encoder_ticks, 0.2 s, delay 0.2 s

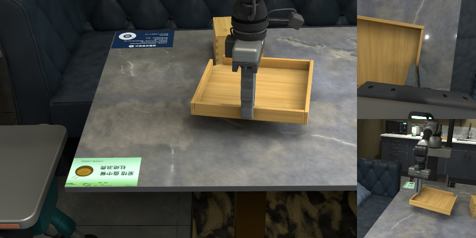R joints -1 77 -5 41 6 63 8, 705 -12 66, 0 -1 -100, -19 -98 1, 8. Torso joints 241. Camera 636 -1042 693, -6 85 -53, 100 4 -4
2037,2923,1987,2512,2111,2760,2140,8,241

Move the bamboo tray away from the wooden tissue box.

2093,2955,1973,2489,2139,2751,2210,0,241
